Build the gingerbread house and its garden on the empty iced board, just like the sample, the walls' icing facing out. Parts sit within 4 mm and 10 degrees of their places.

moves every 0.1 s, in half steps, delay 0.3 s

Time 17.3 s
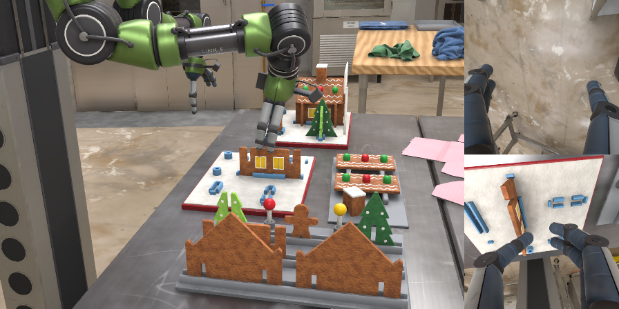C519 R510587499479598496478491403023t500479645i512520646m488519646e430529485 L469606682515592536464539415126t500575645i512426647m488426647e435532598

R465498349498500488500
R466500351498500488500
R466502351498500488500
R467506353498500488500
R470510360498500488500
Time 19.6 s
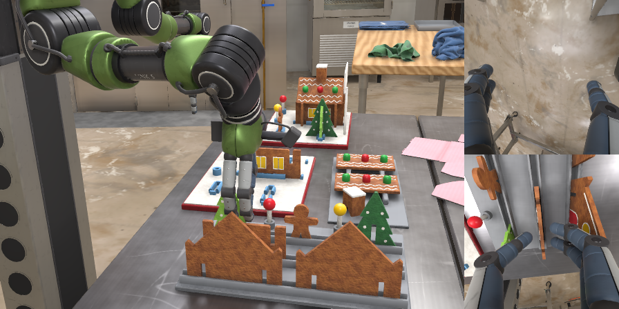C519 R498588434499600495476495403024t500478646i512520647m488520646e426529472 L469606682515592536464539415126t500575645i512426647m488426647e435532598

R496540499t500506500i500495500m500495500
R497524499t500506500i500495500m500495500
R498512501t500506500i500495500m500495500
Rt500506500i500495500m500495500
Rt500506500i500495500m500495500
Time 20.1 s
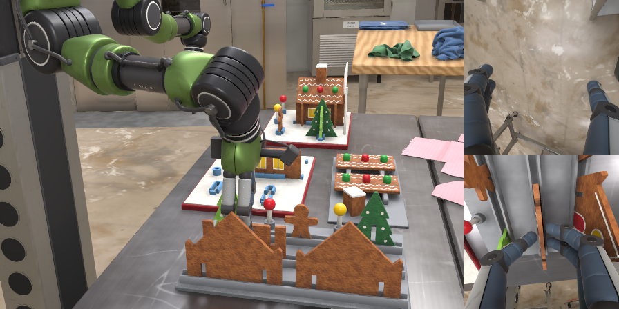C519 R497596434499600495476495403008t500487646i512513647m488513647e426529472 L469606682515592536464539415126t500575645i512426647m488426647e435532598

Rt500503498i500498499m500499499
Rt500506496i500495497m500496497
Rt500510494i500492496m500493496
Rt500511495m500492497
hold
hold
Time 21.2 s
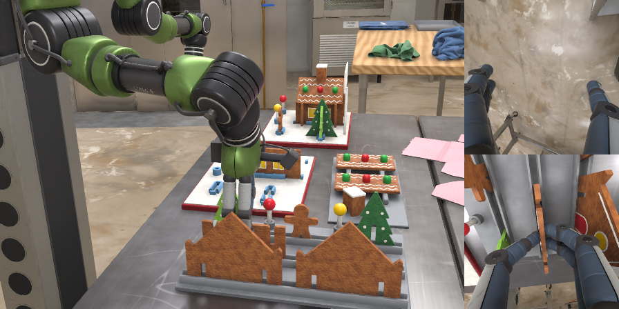C519 R497594434499600495476495403001t500492645i512510646m488510646e425529472 L469606682515592536464539415126t500575645i512426647m488426647e435532598

R514384586491500475500
R519410612496500482500
R525442631503500490500
R530476644506500500500
R534494649508500504500
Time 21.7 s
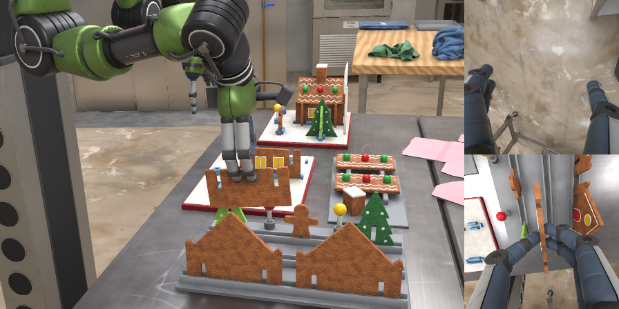C519 R500572445511599490475493403001t500492645i512510646m488510646e417531481 L469606682515592536464539415126t500575645i512426647m488426647e435532598

R533504652508498506500
R533506654509498507500
R533506654509500507500
R533506654507500508500
R531506654505500507500
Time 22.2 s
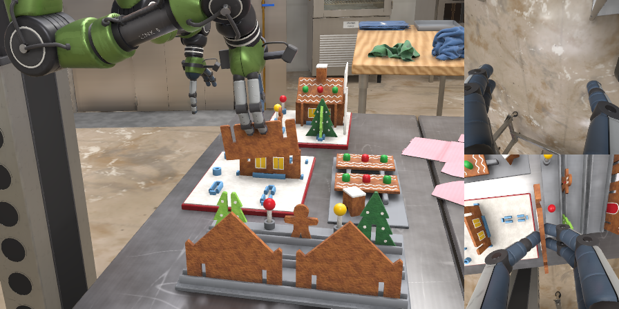C519 R506568476511599493475495403001t500492645i512510646m488510646e415532485 L470606682515592536464539415126t500575645i512426647m488426647e435532598

R533510652505500507500
R531532646503500508500
R529556636502500506500
R526582620500500506500
R522594605500500506500
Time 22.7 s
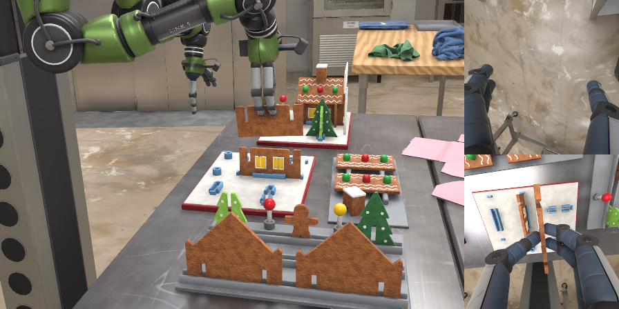C519 R513569509504600496475497403001t500492645i512510646m488510646e423531488 L469606682515592536464539415126t500575645i512426647m488426647e435532598

R516584581
R511564560501500502500
R505538532
hold
hold
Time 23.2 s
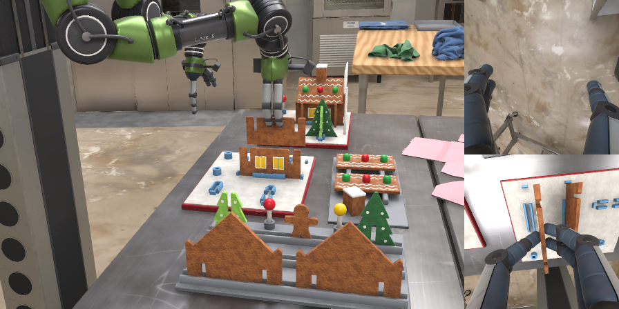C519 R518586533499600495476495403001t500492645i512510646m488510646e432528494 L470606682515592536464539415126t500575645i512426647m488426647e435532598

hold
hold
hold
R498506501502502499500
R498514501504502499500
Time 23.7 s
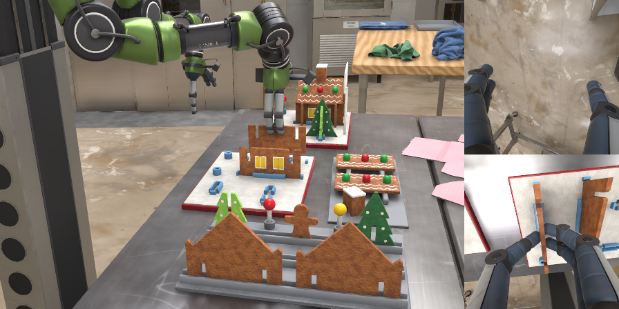C519 R519589536499600495476495403001t500492645i512510646m488510646e432528495 L469606682515592536464539415126t500575645i512426647m488426647e435532598

R496520501
R496520499
R497520499
R497518499
R497516499t500509497
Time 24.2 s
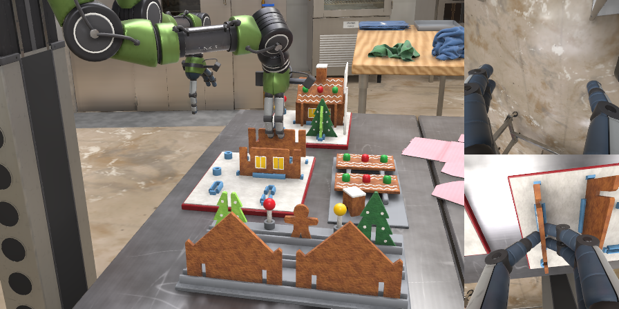C519 R519592536499600497475497403001t500492645i512510646m488510646e432528495 L469606682515592536464539415126t500575645i512426647m488426647e435532598

R497516497
R497514497
hold
hold
hold
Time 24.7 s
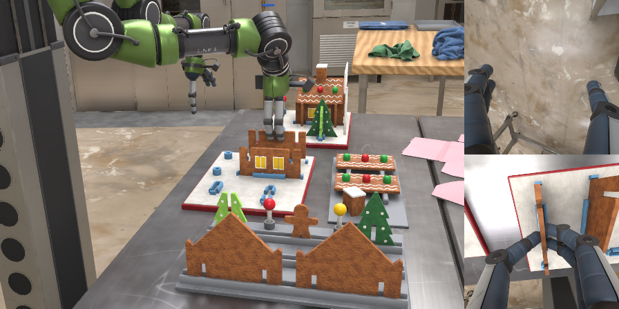C519 R519593536500600497475497403001t500492645i512510646m488510646e433528495 L469606682515592536464539415126t500575645i512426647m488426647e435532598

R497502497
R497494497
R497486497
R497482497
R497482499t500508496i500491496m500491496
hold
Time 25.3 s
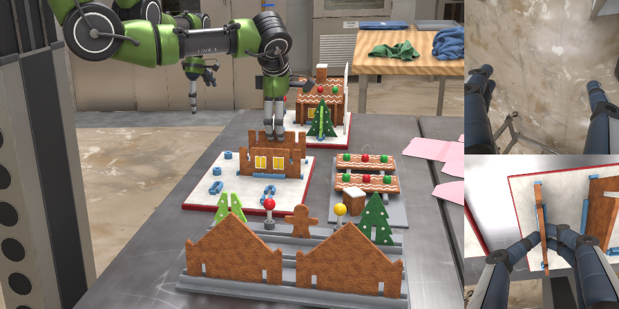C519 R519593536500600497475497403001t500492645i512510646m488510646e432528495 L469606682515592536464539415126t500575645i512426647m488426647e435532598

hold
R497498499
hold
hold
R497504497
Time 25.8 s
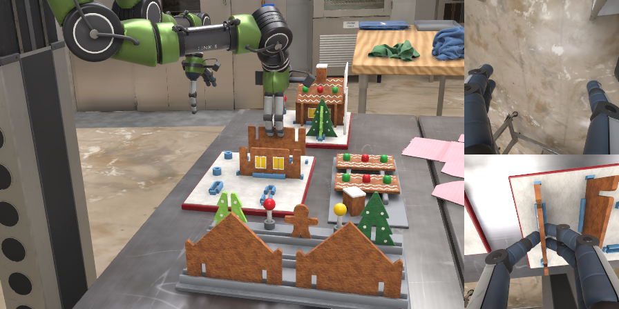C519 R519591536500600497475497403001t500492645i512510646m488510646e432528495 L469606682515592536464539415126t500575645i512426647m488426647e435532598

R497508497
R497514497
R497514499
R497514499
R497514499
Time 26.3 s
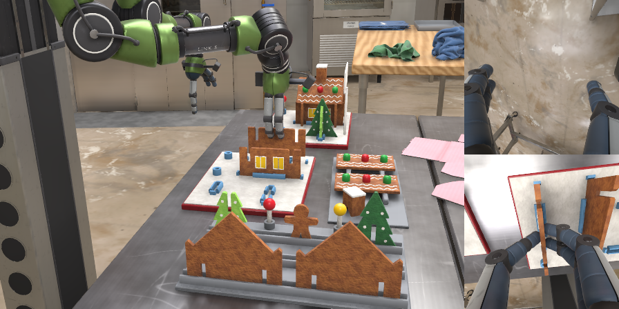C519 R519592536500600497475497403001t500492645i512510646m488510646e432528495 L469606682515592536464539415126t500575645i512426647m488426647e435532598

hold
R497504499500500500500
hold
R497500499
hold
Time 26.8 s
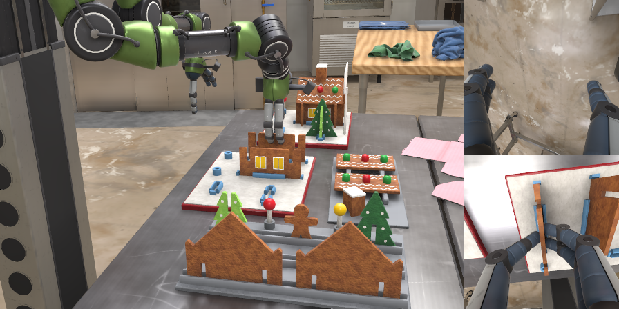C519 R519595536499600497475497403001t500492645i512510646m488510646e432528495 L469606682515592536464539415126t500575645i512426647m488426647e435532598

hold
R499502498
R499504498499500498500
hold
hold
R497500497
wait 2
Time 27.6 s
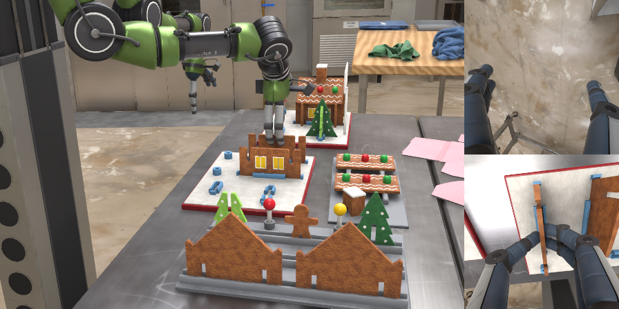C519 R519596536500600496475496403001t500492645i512510646m488510646e432528495 L469606682515592536464539415126t500575645i512426647m488426647e435532598

R497500499
Rt500504498i500495498m500496498
R497498499t500500501i500500501m500500501
Rt500499500i500502500m500502500
Rt500498500i500503500m500503500
